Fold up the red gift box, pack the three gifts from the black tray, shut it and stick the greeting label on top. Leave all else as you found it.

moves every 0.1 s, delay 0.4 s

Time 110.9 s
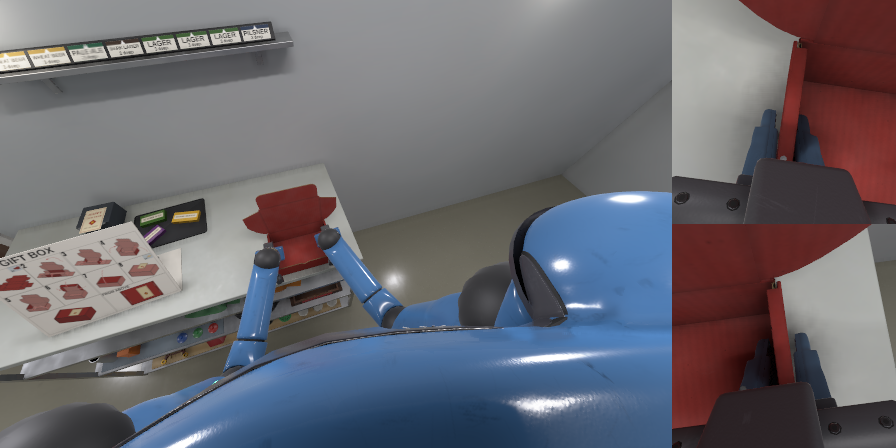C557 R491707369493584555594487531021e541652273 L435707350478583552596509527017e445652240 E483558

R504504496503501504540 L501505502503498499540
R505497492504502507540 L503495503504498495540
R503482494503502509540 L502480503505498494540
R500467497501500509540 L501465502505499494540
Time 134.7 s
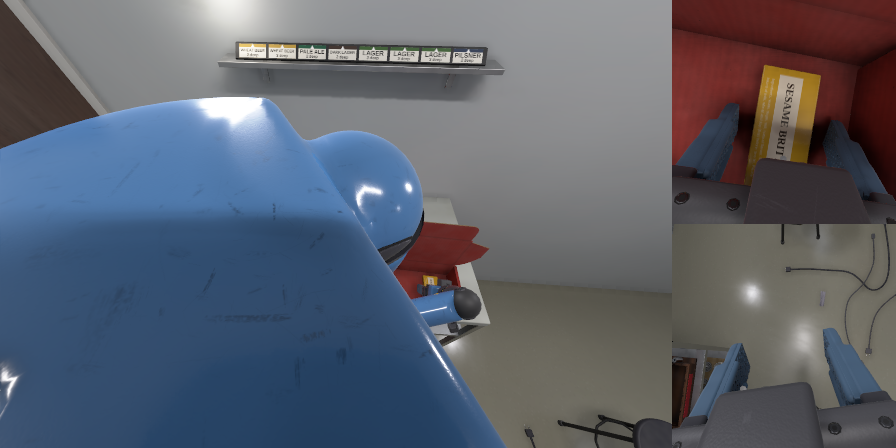C552 R620679198558581509516500401070e510654180 L586695330506586550599500488080e504654288 E580552

L498433507514497495500
L493433508518494493500
L487433510520492491500
L483433511520490490500
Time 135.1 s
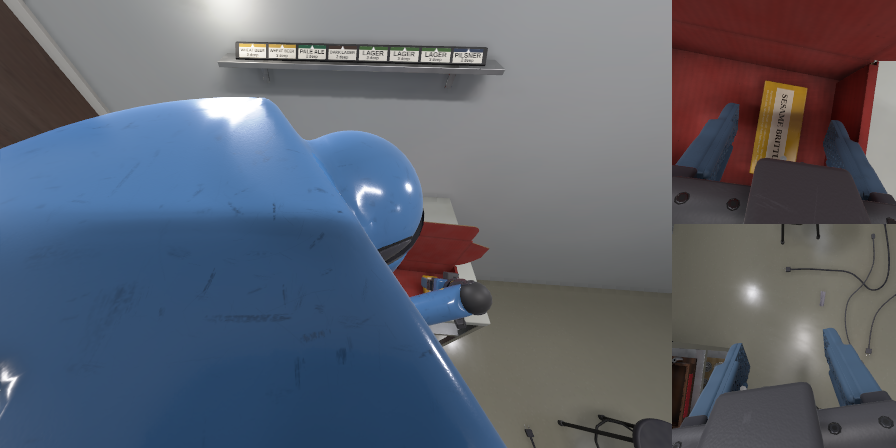C552 R620679198558581509516500401070e510654180 L586678330507584553599499488080e506654289 E580552

L478435513520487489500
L475437516519485488500
L472441523516482487500
L470447531513479487500
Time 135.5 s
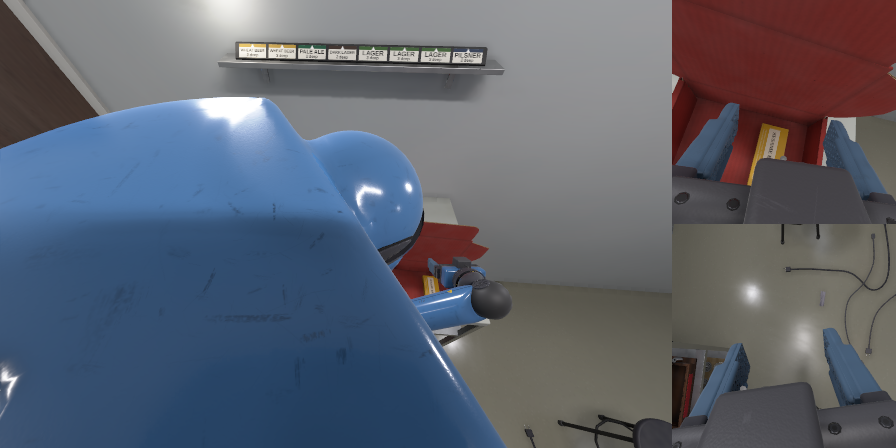C552 R620679198558581509516500401070e510654180 L582649334510566574599490496080e509654289 E580552

L469457541509477489500
L469468549505477490500
L468481554502478492500
L466491556499480493500
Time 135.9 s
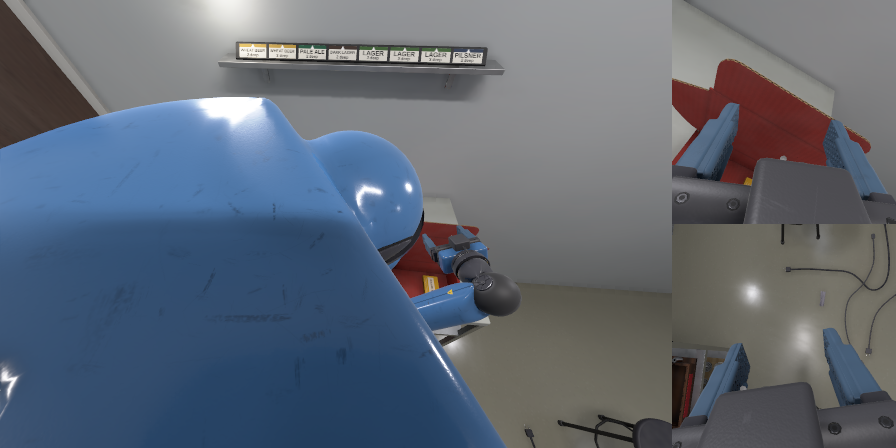C552 R620679198558581509516500401070e510654180 L571622343500545590594470515080e514654288 E580552

L462499554498482493500
L457507549497483493500
L453515544496483494500
L451521539496483494500
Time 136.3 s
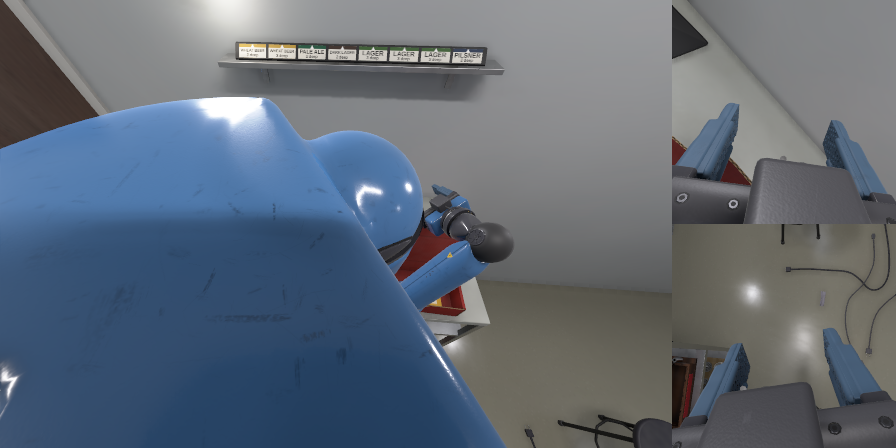C552 R620679198558581509516500401070e510654180 L556610364476542588579456543080e526651295 E580552

L450526534495484494500
L450531530494485494500
L450535527494485495500
L451537526493485495500
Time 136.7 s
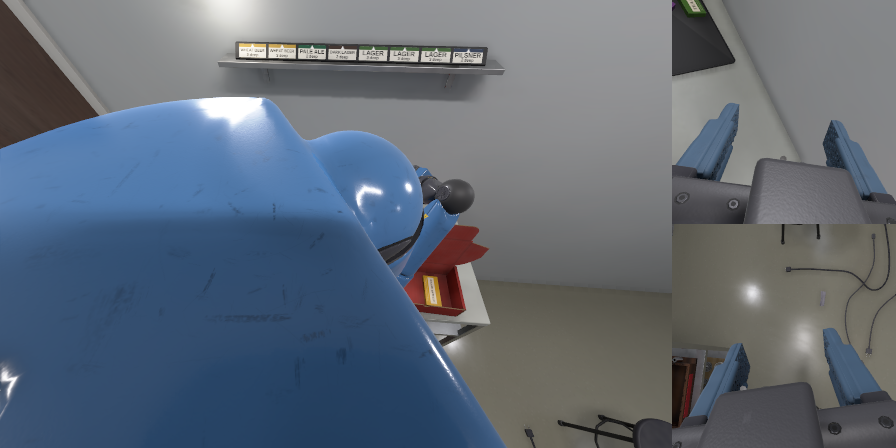C552 R620679198558581509516500401070e510654180 L537615385459550576560452564080e526649307 E580552

L452538525493486496500
L452538525492488496500
L453538526492489496500
L453537527492490497500
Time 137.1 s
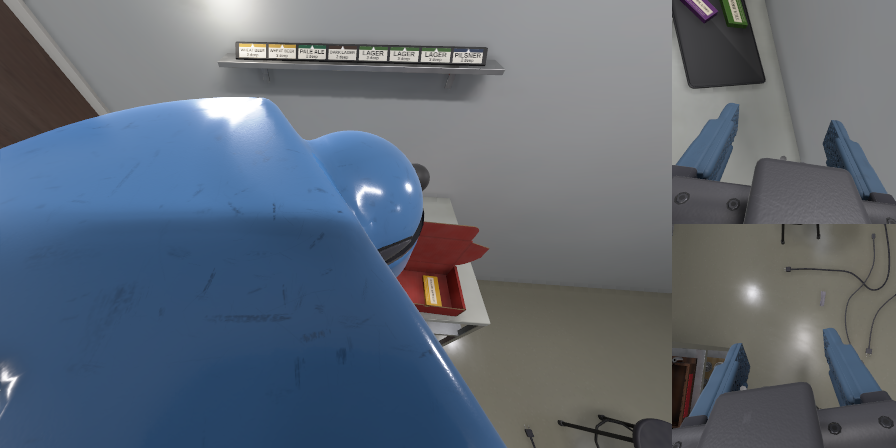C552 R620679198558581509516500401070e510654180 L515629398447560560539455580080e519650313 E580552

L453536527491491497500
L452534528490492497500
L450532528490494497500
L448530526491495497500
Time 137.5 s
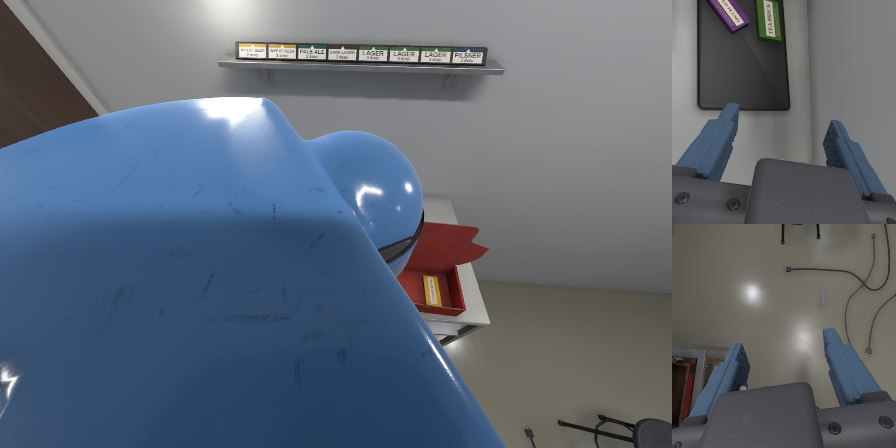C552 R620679198558581509516500401070e510654180 L495646409441569542521463591080e512648319 E580552

L446528523491495496500
L445527521491495495500
L444526517491496495500
L443526512491497495500
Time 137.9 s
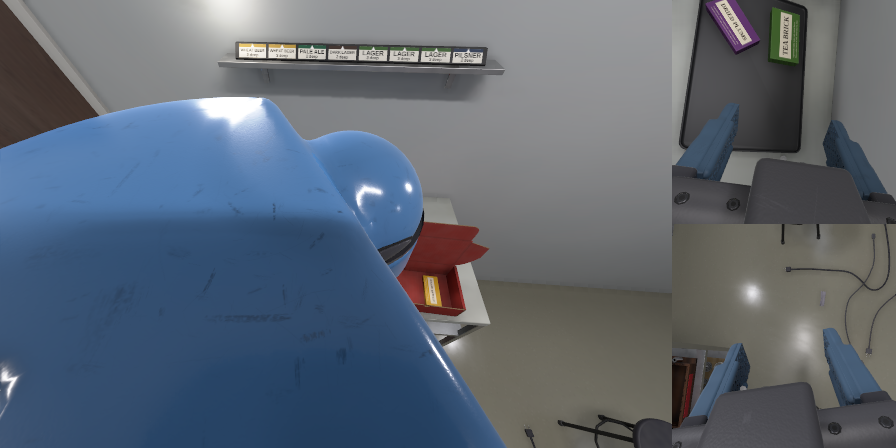C552 R620679198558581509516500401070e510654180 L473660421441577524509477597080e506644331 E580552

L448527506492498495500
L454528501493498495500
L468522499496499496500
L487509499
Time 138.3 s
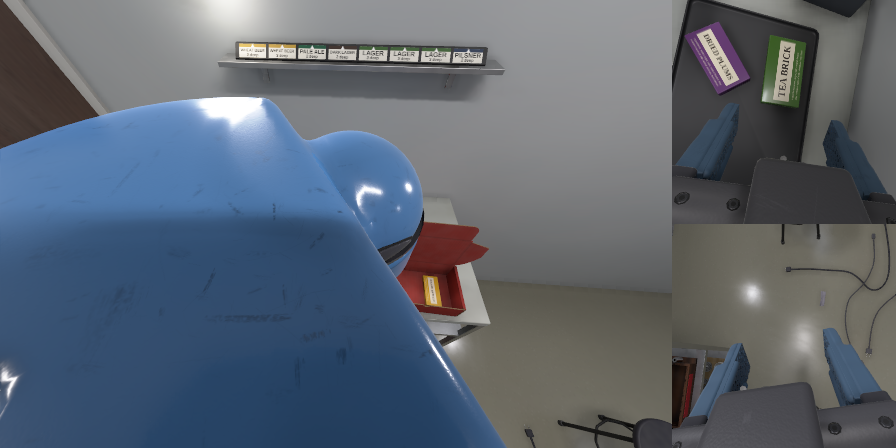C552 R620679198558581509516500401070e510654180 L449672430445583508501491600080e495634345 E580552

L498502500
L500500500500500500500
hold
hold
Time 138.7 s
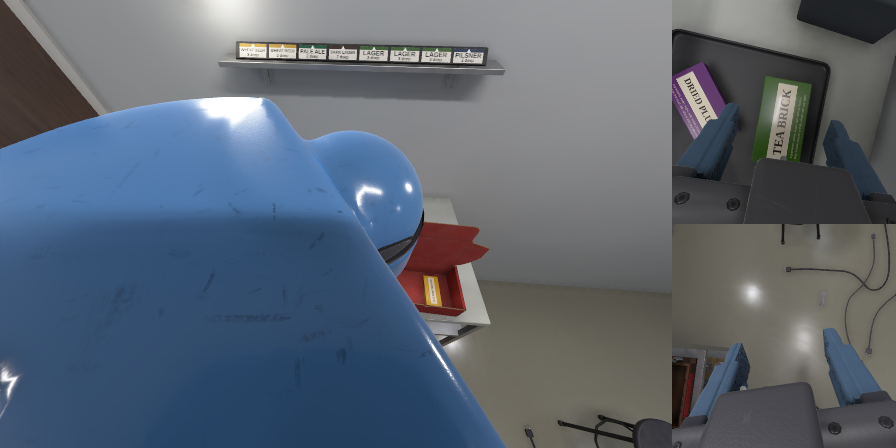C552 R620678197558581509516500401070e511654180 L432682430450587499498500600080e484622355 E580552

L498510500
L496525501
L496528501
L499520500
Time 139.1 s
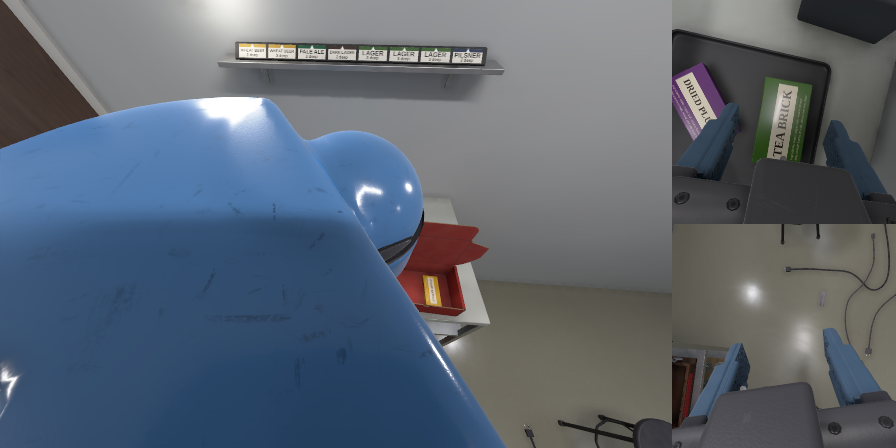C552 R620679198558581509516500401070e510654180 L432682431450587499498500600080e483622355 E580552

L500511500
hold
hold
L500499499500500500460
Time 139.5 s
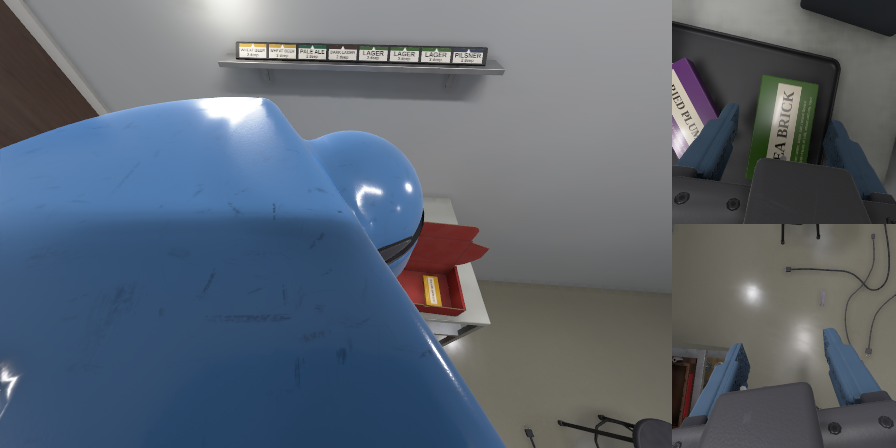C552 R620678198558581509516500401070e510654180 L431692431450587499498501600080e482618358 E580552

L500500500500500500460
L501500500500500500460
L500500500500500500460
L500500500500500500460
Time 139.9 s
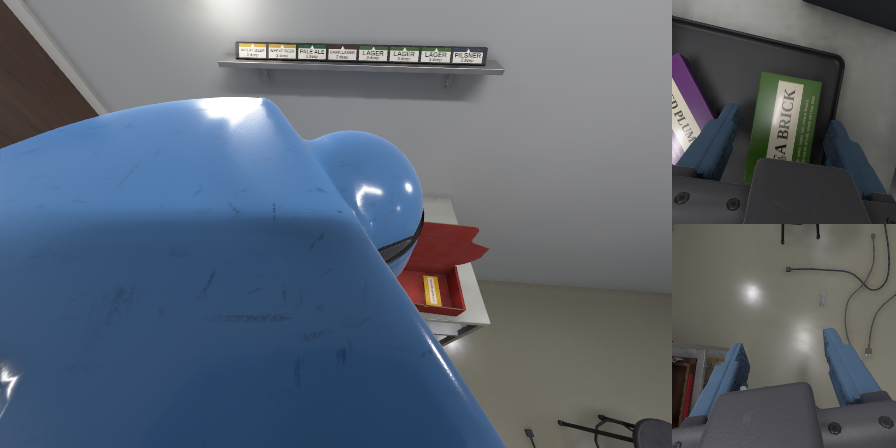C552 R620679198558581509516500401070e510654180 L431694431450587499498500600080e482616360 E580552

L500500500500500500490
L500500500500500500490
L500500500500500500490
hold
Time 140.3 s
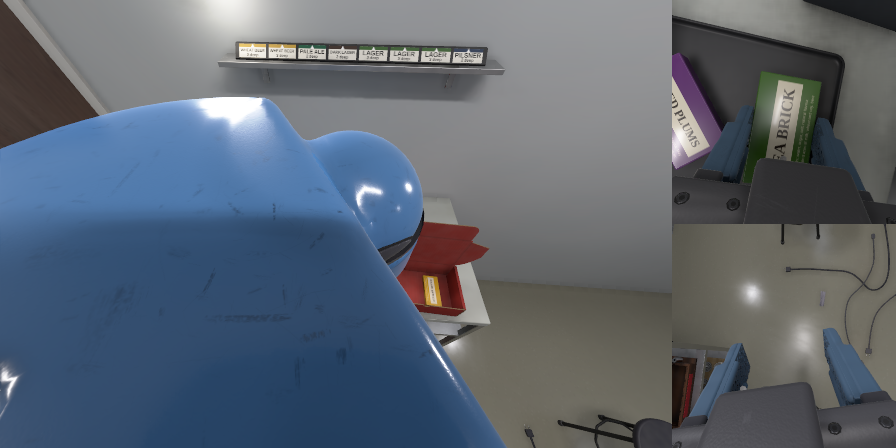C552 R620679198558581509516500401070e510654180 L431694431450587499498500600055e482616359 E580552

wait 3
L507488501501501501500
L514475502502502502500
L518470502502502502500
L525470499502503502500
L538472494503505503500
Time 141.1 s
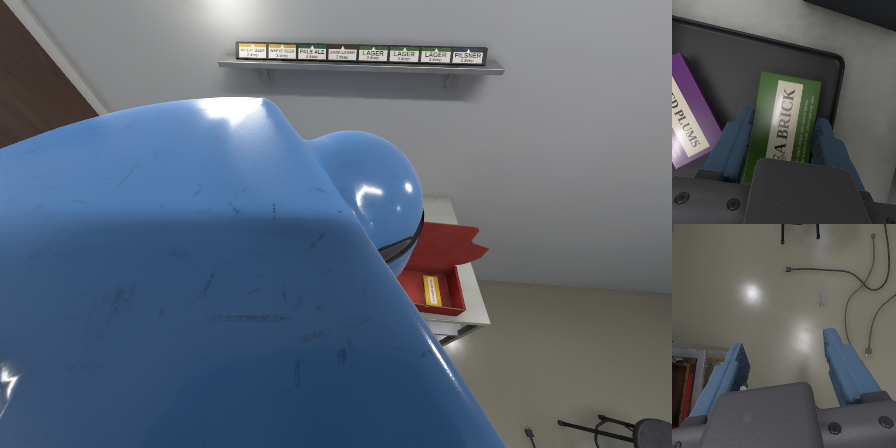C552 R620679198558581509516500401070e510654180 L431693431450587499498500600055e482615360 E580552

L547474489504507504500
L551475485504508504500
L552474481504508505500
L550473478505508505500
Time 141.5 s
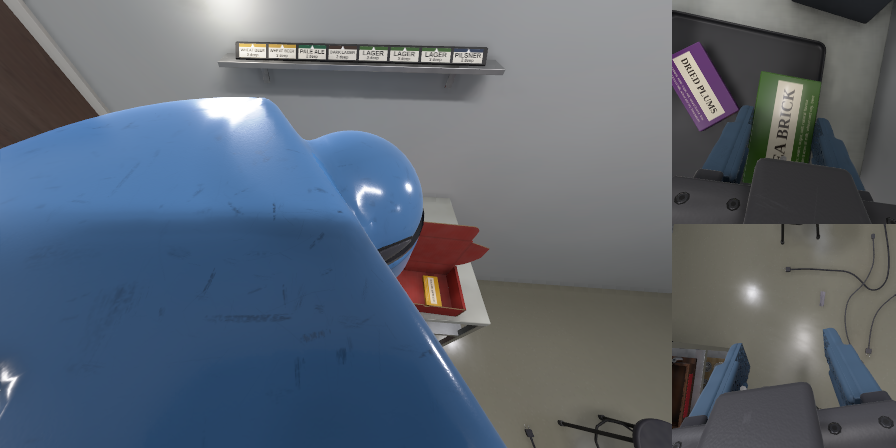C552 R620678198558581509516499401070e510654180 L441680431448585505503496600055e488627352 E580552

L548471476506508505500
L546469474506508505500
L544467474506508505500
L543464474507508505500
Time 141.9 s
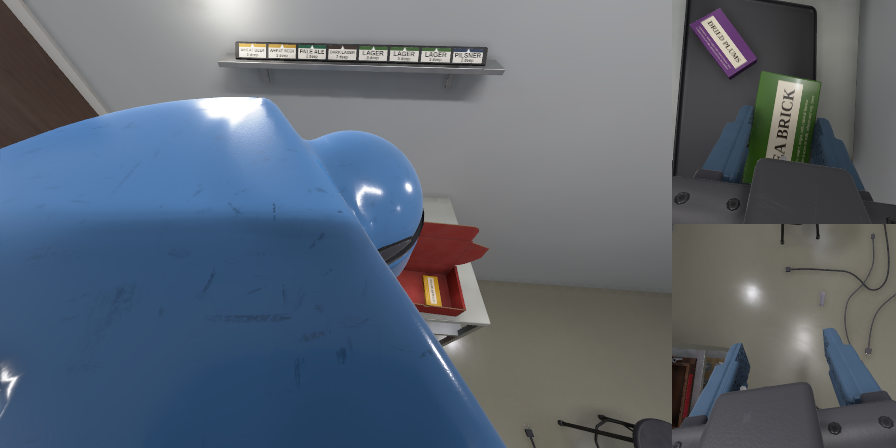C552 R620679198558581509516499401070e510654180 L464669424443581518516490598055e499639338 E580552

L542462474508509506500
L540460475508509506500
L538457476508508506500
L538455477509508507500
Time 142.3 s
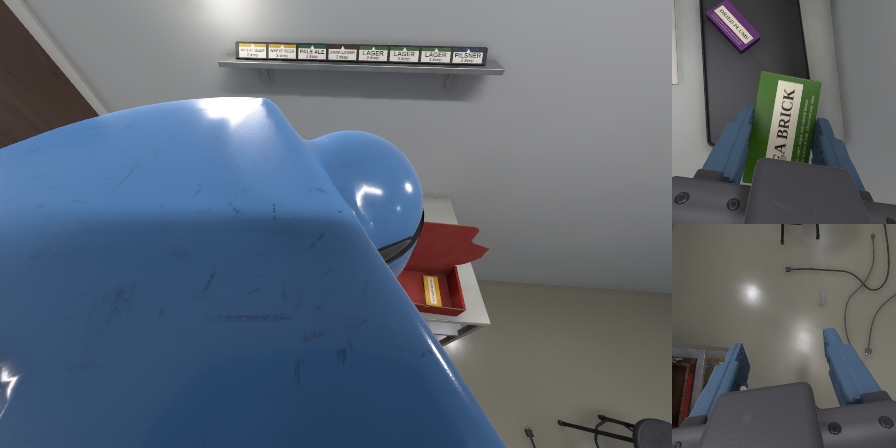C552 R620679198558581509516499401070e510654180 L484654413441574533530482594055e508647324 E580552

L539456477509509507500
L539457477509509506500
L540458476510509505500
L542460473509509505500
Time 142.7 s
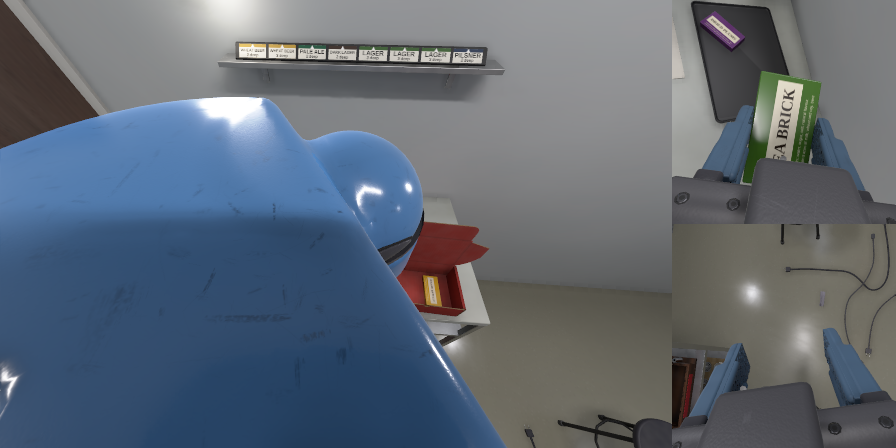C552 R620679198558581509516500401070e510654180 L502636401441563550544473586055e513650315 E580552

L543464471508510504500
L545469469508511504500
L546474466507512504500
L547481462506514503500
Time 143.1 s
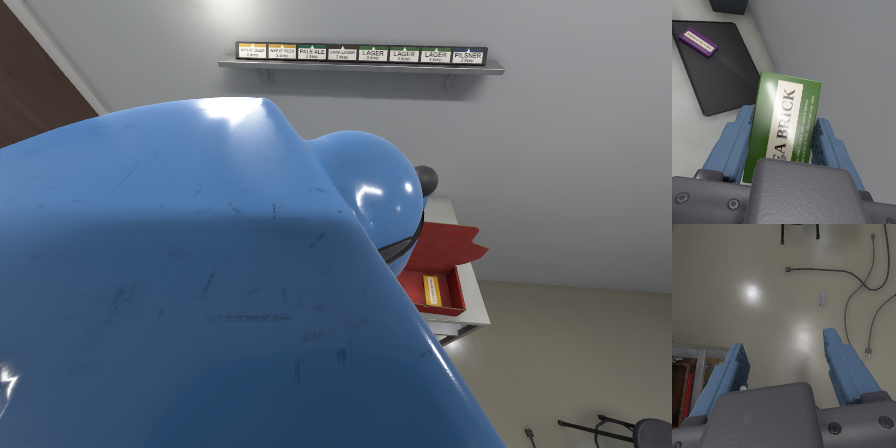C552 R620679198558581509516499401070e510654180 L520618390444550566558466574055e520650311 E580552

L547490459505516503500
L546500457503518503500
L544508455502520504500
L541516454501522504500
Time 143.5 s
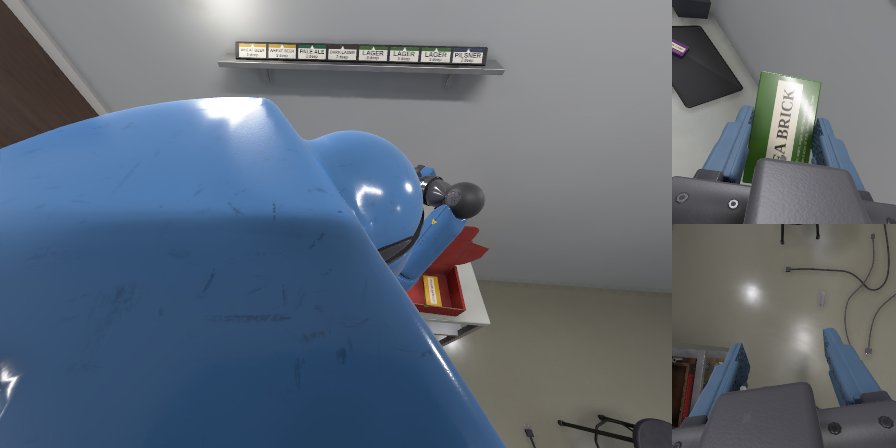C552 R620679198558581509516499401070e510654180 L540605375455539580572463559055e529649306 E580552

L536523453499523505500
L531530453497524506500
L526537455495524507500
L520545458493523509500
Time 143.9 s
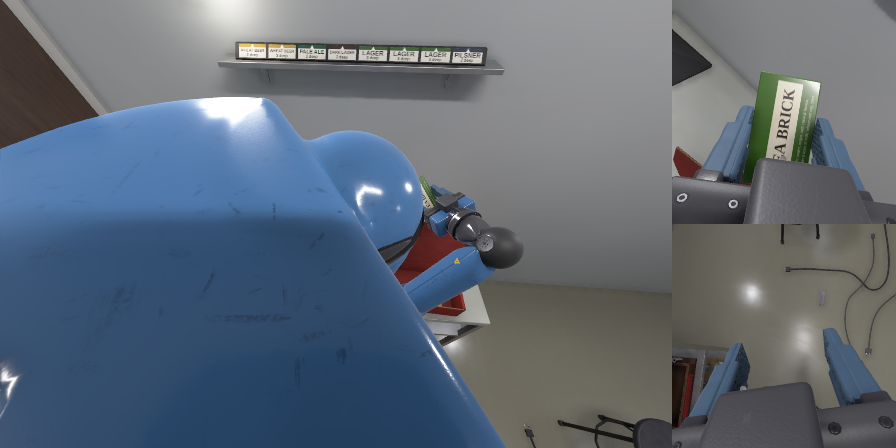C552 R620679198558581509516500401070e510654180 L559606356478534591587465534055e528651294 E580552

L512553465489522511500
L502560475485518513500
L493564486480513515500
L486565499475507516500
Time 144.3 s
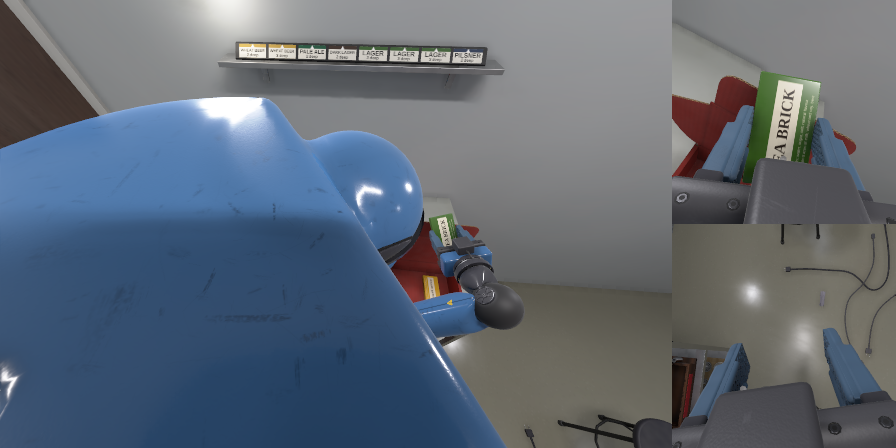C552 R620679198558581509516500401070e510654180 L572621336507538592597475503055e513654288 E580552

L482562509473501514500
L482559514474497509500
L486549513480496505500
L493525506490498502500
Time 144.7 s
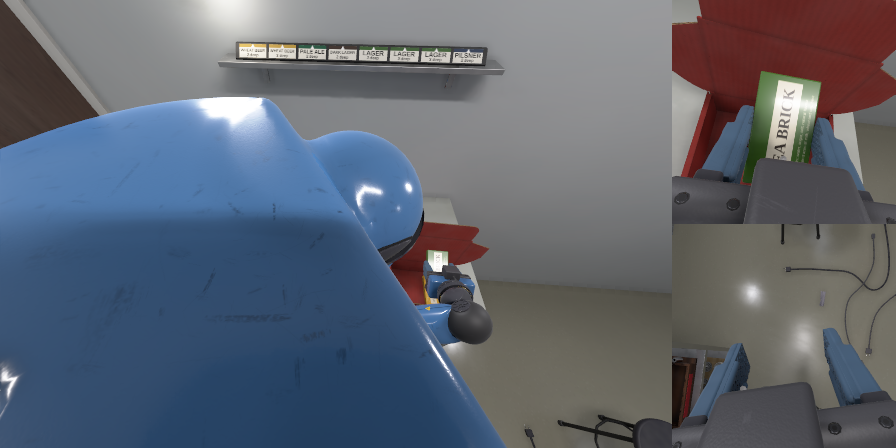C552 R620678198558581509516500401070e510654180 L572648327517563576598493483055e496654289 E580552

hold
hold
hold
hold
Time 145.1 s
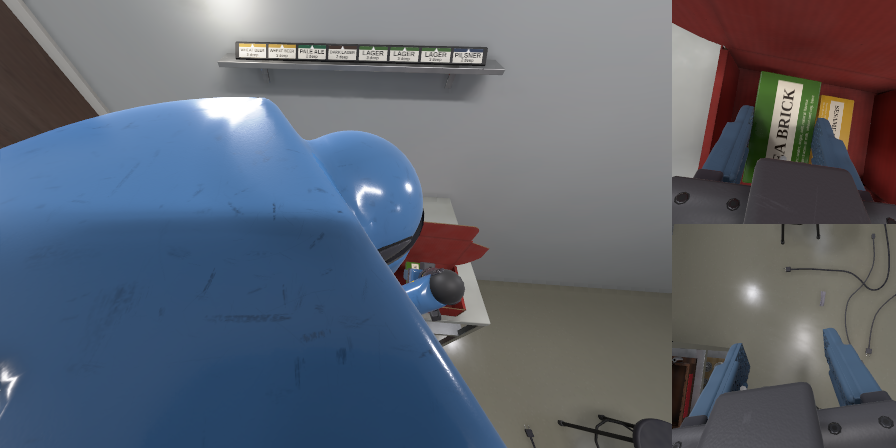C552 R620679197558581509516500401070e510653180 L565671332506586550599500488055e491653285 E580552

L500522501
L500543502
L499545501
L499539499
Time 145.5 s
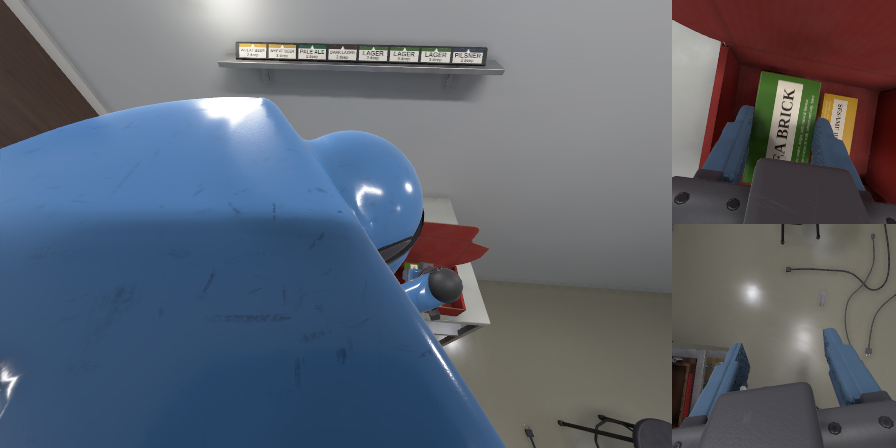C552 R620679198558581509516500401070e510654180 L565671332506587550599500488055e490653285 E580552

L500527499
L500515499
L499506500
L499502500
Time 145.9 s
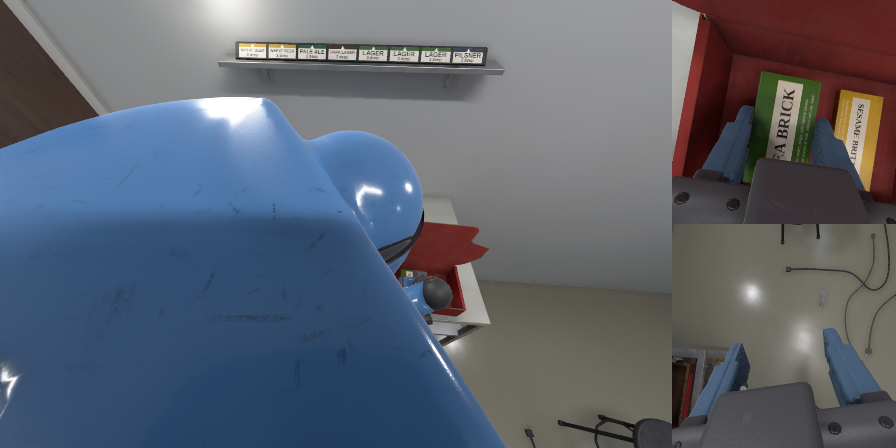C552 R620679198558581509516500401070e510654180 L565688332506586550599500488055e486653284 E580552

hold
L500500500
L500500500500500500519
hold
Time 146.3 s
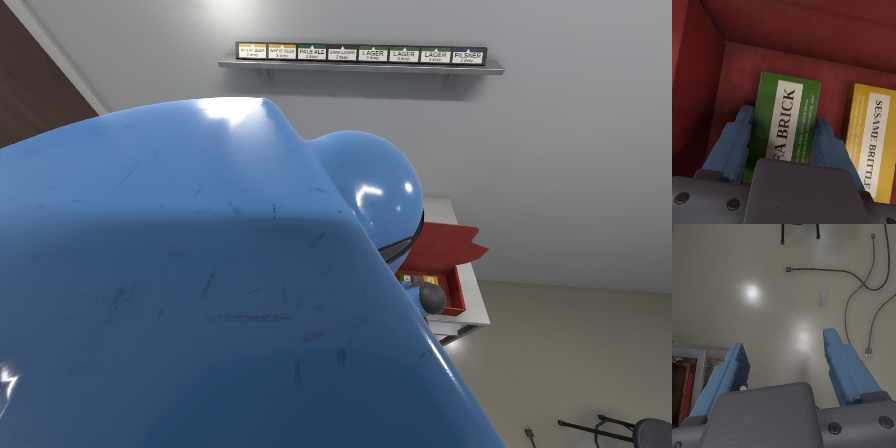C552 R620679198558581509516500401070e510654180 L565694332506587550599500488055e484652283 E580552

hold
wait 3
L500500500
hold
L500497500
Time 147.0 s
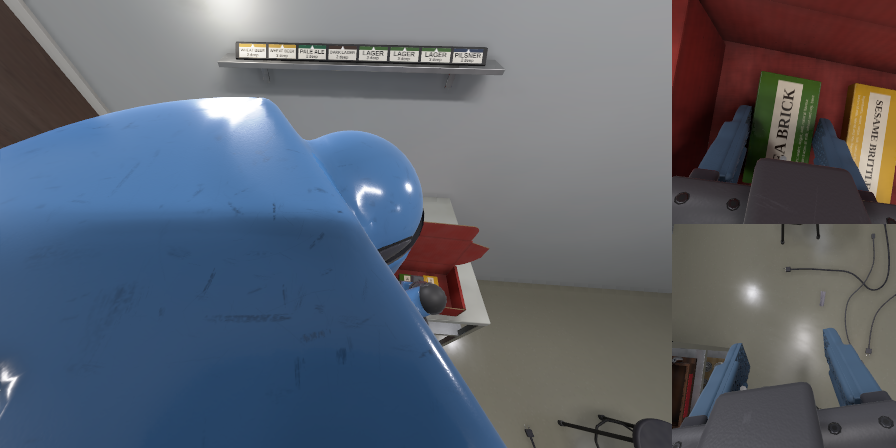C552 R620679198558581509516500401070e510654180 L565694332506587550599500487066e484652283 E580552

L500484500
L500469501501500500500
L501453503505498500500
L502442505510496498500
L501436508516491495500
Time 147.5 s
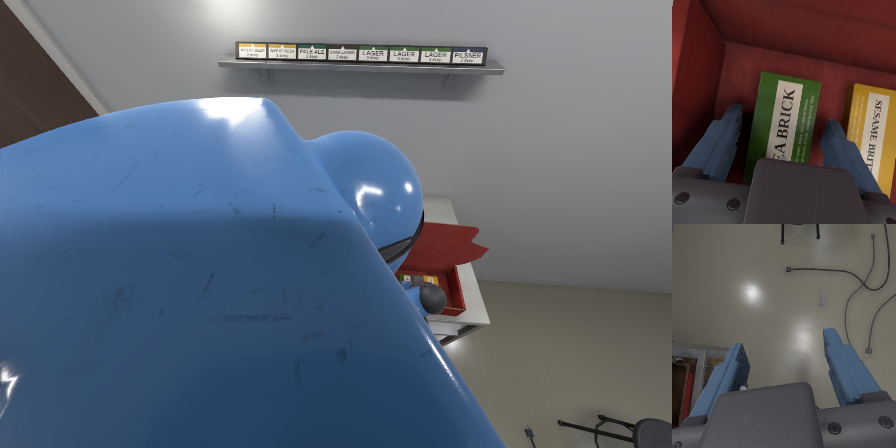C552 R620679198558581509516500401070e510654180 L565693332506587550599500487074e484652283 E580552

L499436509521487492500
L498438508524485489500
L496440507524484486500
L494441508523483484500
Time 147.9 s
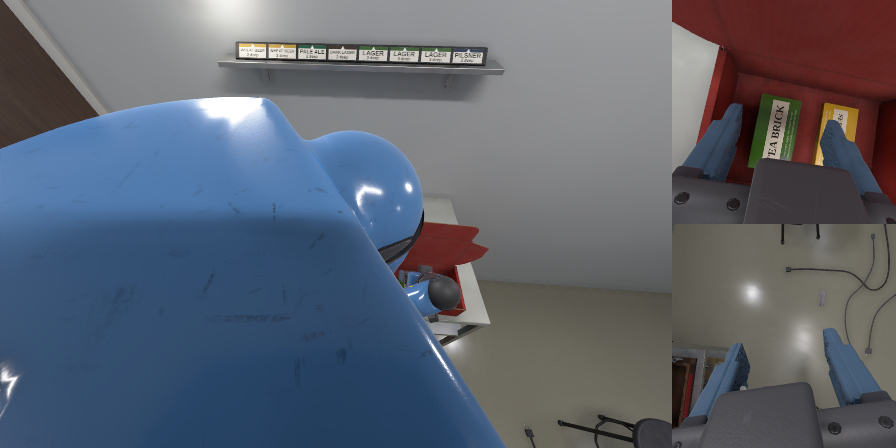C552 R620679198558581509516500401070e510654180 L565670334506580559600499492074e488653285 E580552

L491443511522482483500
L486445519518479484500
L482447527514476485500
L476457536509476489500
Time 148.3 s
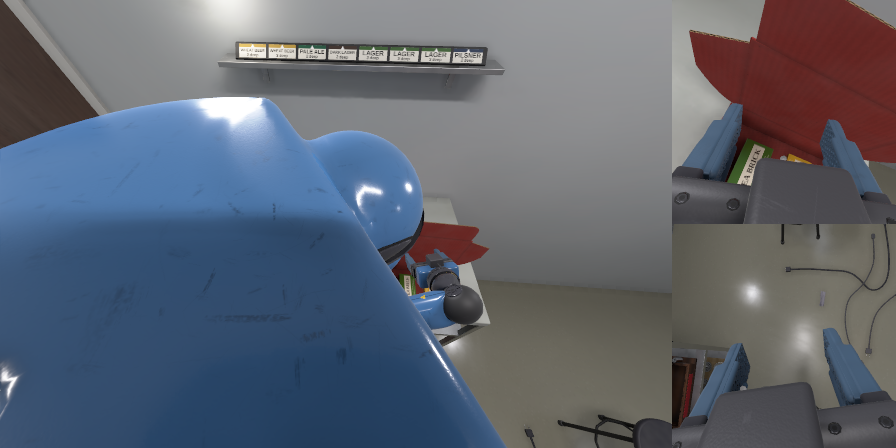C552 R620679198558581509516500401070e510654180 L564643337502555584597479511074e494654288 E580552

L471467544505477492500
L465476547502478493500
L460484546500479494500
L455492544499481495500
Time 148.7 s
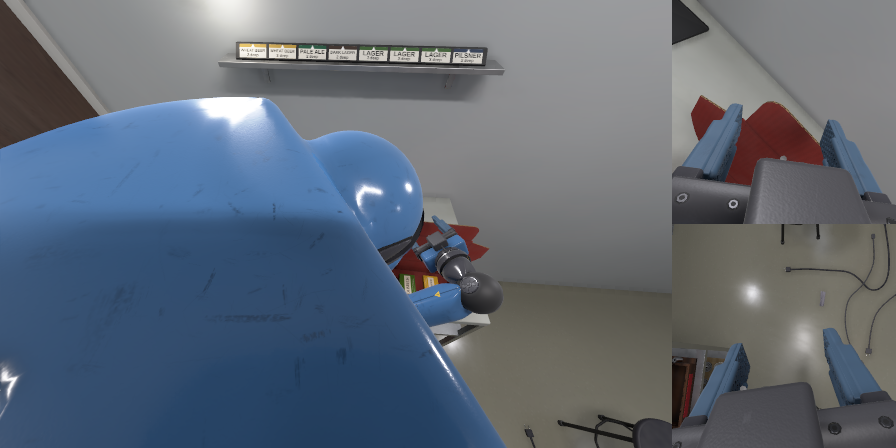C552 R620679198558581509516500401070e510654180 L557620347483535592582453533074e507654289 E580552

L451499540498482495500
L449507535498482495500
L447514531498482494500
L447521526498483494500
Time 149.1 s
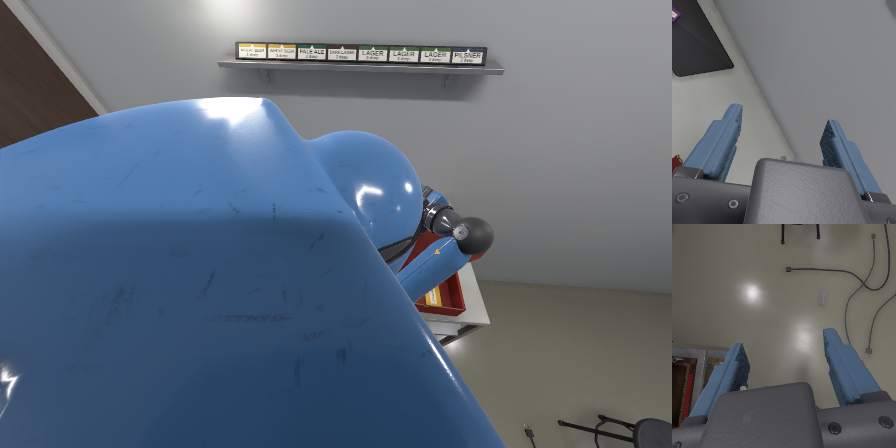C552 R620679198558581509516500401070e510654180 L540611367457537582562445557074e520652296 E580552

L447527522497483494500
L449532520495483493500
L450535518495483493500
L452538516494484493500
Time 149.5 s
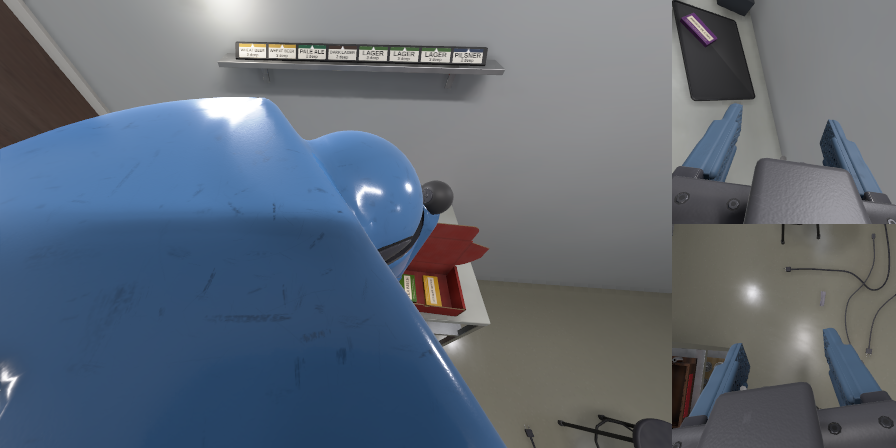C552 R620679198558581509516500401070e510654180 L518615382440545567539443573074e520651305 E580552

L454541515492484493500
L455542515491484493500
L456542515491485493500
L455541514490485493500
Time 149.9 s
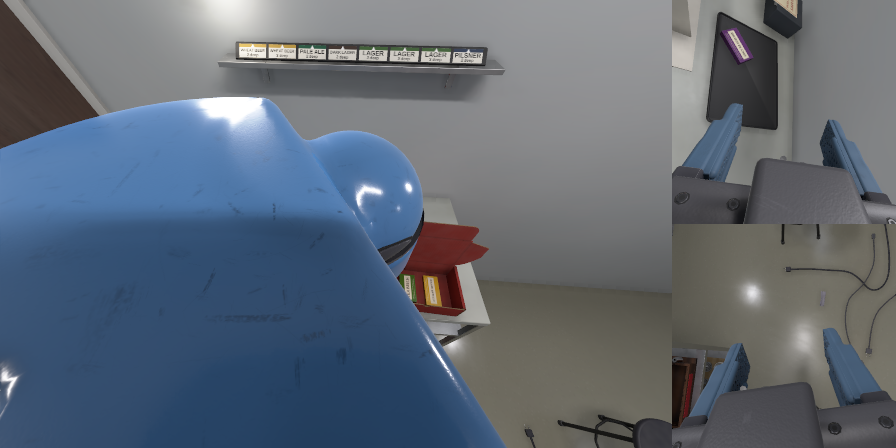C552 R620679198558581509516500401070e510654180 L495630390431555546513446583074e513651309 E580552

L455541513489485492500
L454540511489485491500
L453538508488485491500
L452537504488485490500
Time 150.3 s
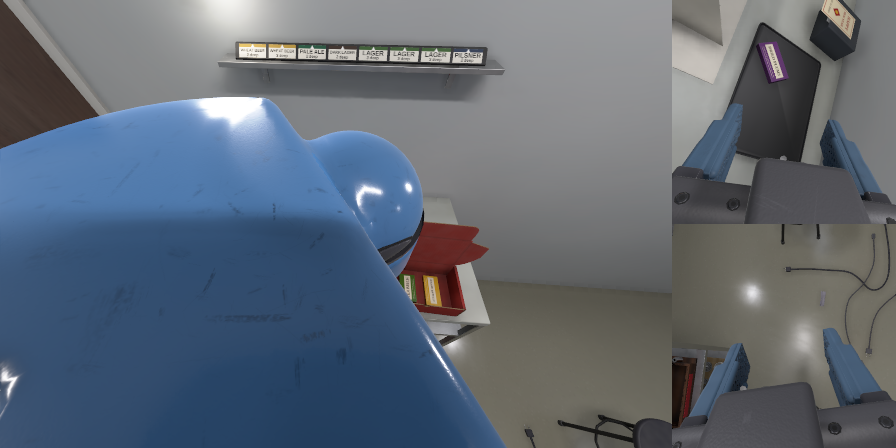C552 R620679198558581509516500401070e510654180 L475648397429567521487458590074e508650316 E580552

L451537501488485489500
L454539496488487490500
L462539493490489491500
L478525494495493494500
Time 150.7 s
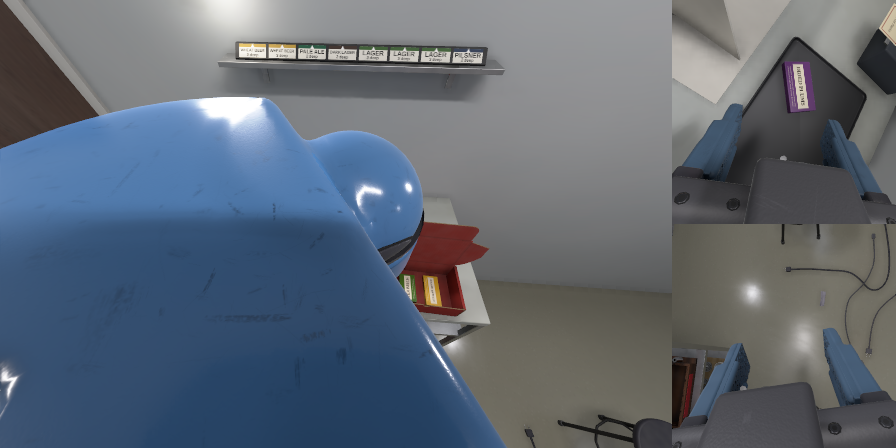C552 R620679198558581509516500401070e510654180 L455665401437577491461478589074e500645328 E580552

L493508497499497497500
hold
hold
hold
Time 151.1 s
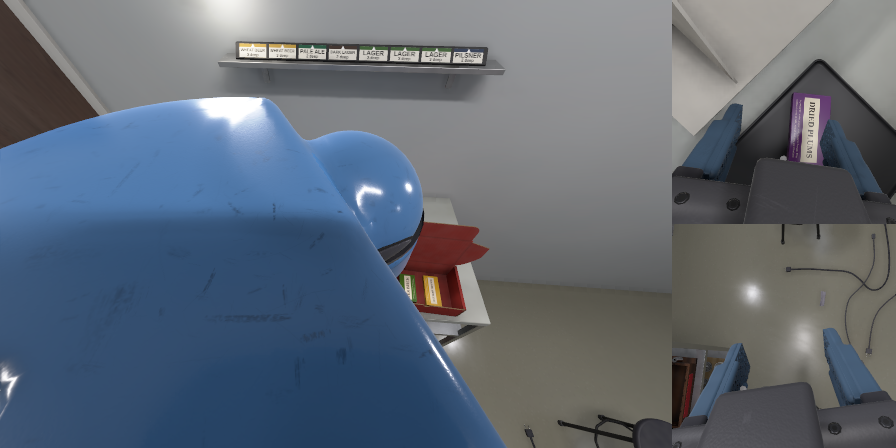C552 R620678197558581509516500401070e511654180 L437681399452581467443499582074e489636341 E580552

hold
L499501501
L499501501
hold
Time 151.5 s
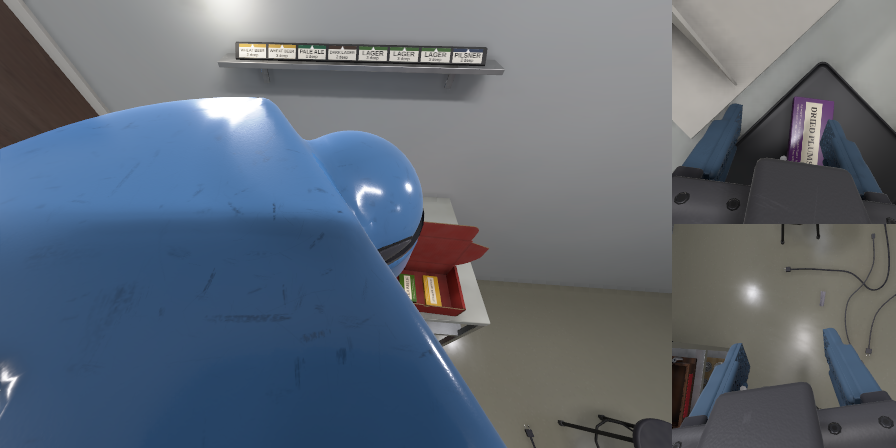C552 R620679198558581509516500401070e510654180 L436682399453582467442500581074e486635342 E580552

hold
L495502507499499501500
L489504514498498502500
L487504517499497502500
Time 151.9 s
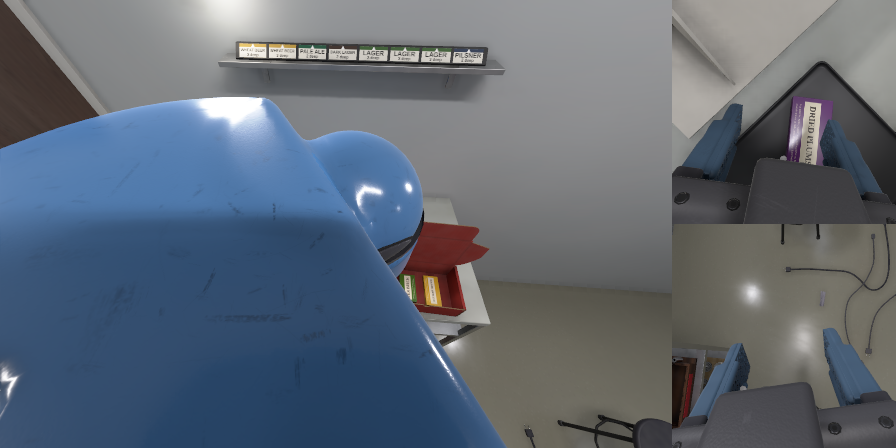C552 R620678198558581509516500401070e510654180 L436682399454582467442500581074e487635342 E580552

L489504516499497502500
L493502509
L498500503
hold
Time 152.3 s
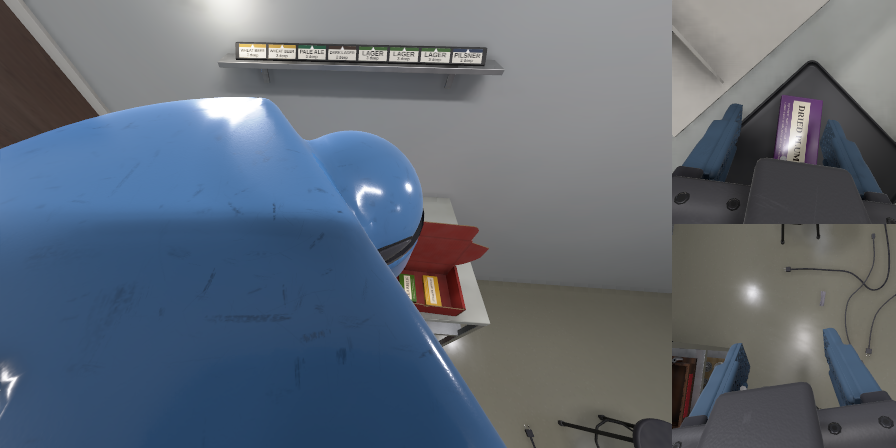C552 R620679198558581509516500401070e510654180 L433683403453581464440500580074e485630347 E580552

hold
hold
L500500500
L500507500
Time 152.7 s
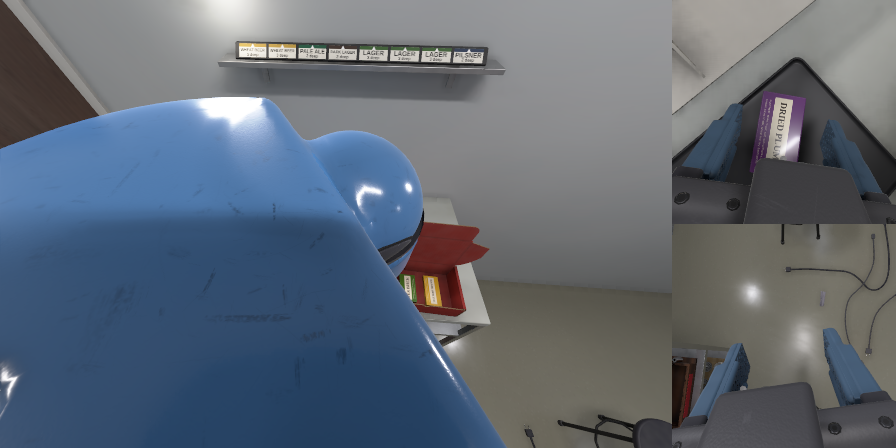C552 R620678197558581509516500401070e510654180 L431684407452580463438500579074e482623353 E580552

L500519499
L500523499
L500519500
L500511501
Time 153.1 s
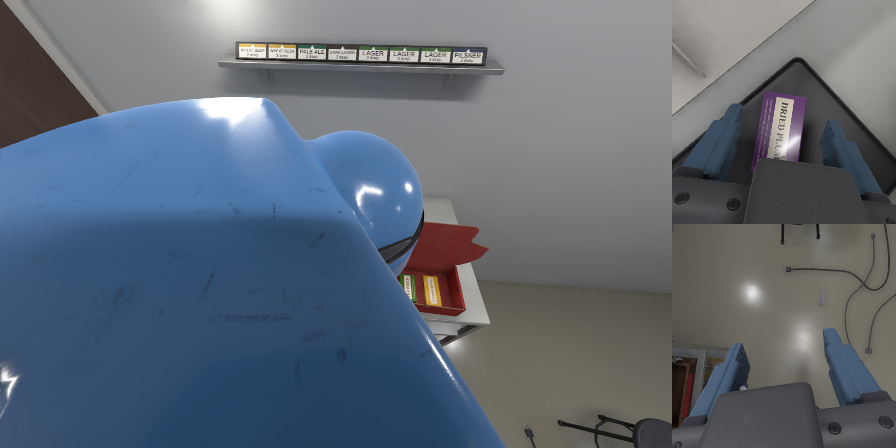C552 R620679198558581509516500401070e510654180 L431685407452580463439500579074e482623353 E580552

hold
hold
hold
hold
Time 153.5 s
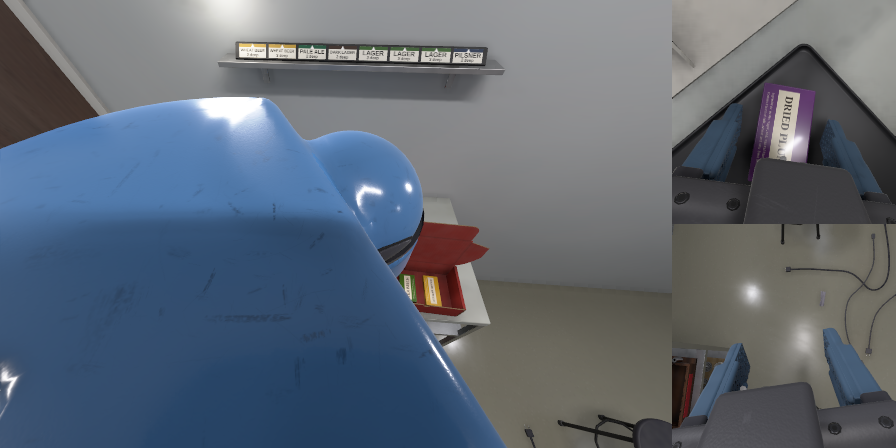C552 R620679198558581509516500401070e510654180 L431694406452579463439500579074e481619357 E580552

hold
hold
L500499499
hold
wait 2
